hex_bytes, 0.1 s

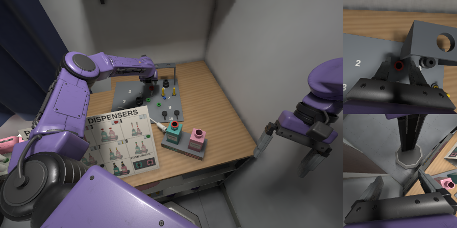R 274 389 135, -22 88 -42, -89 0 46, 94. L -125 633 700, -3 87 49, 100 1 5, 48. Base. Head 28 54. Camera 700, 0 81 59, 100 0 0

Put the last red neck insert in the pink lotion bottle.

8008008008008008000008038038017F88028087C3800800800800800
